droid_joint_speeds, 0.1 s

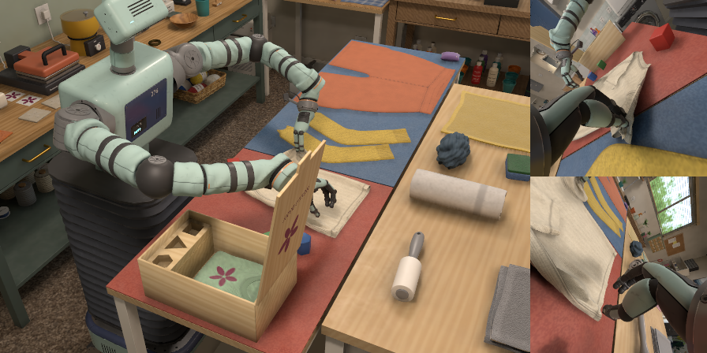R joints 93 37 -83 68 113 -39 -24, 649 -2 73, 30 5 -95, 28 95 13, 32, tips 13 17 104, 18 62 105, 3 62 106. L joints 37 79 -33 106 133 -67 -36, 453 280 39, 3 -10 -99, -25 96 -10, 0, tips 12 -35 106, 18 -43 106, 3 -41 106. Torso joints 219. Base. Camera 1076 -1083 1004, -39 71 -58, 89 46 -3

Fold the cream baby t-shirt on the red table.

[0.39, 0.08, -0.47, 0.44, -0.26, 0.18, 0.91, 0.60, 0.000, 0.000, 0.000, 0.000, 0.000, 0.000, 0.000, 0.000, 0.000, 0.00, 0.01, 0.01, 0.01, 0.01, 0.00, 0.01, 1.00, 0.000, 0.000, 0.000, 0.000, 0.000, 0.000, 0.000, 0.000, 0.000, -0.004, 0.000, 0.000, 0.00]
